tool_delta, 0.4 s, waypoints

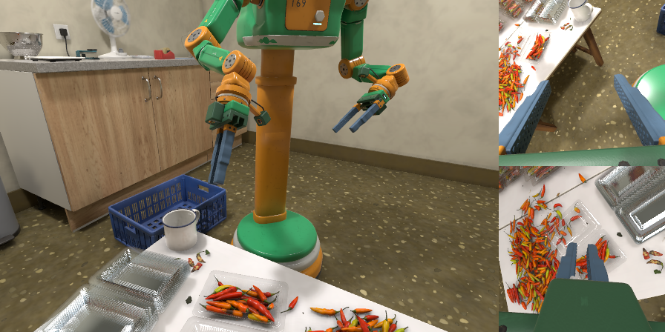R -57 212 448, -16 80 -58, -54 42 73, 12. L 282 200 773, -71 62 -34, -22 28 94, 80. Camera 479, 0 39 92, 100 -1 0

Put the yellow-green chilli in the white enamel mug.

R456544581 L425529563500500500500
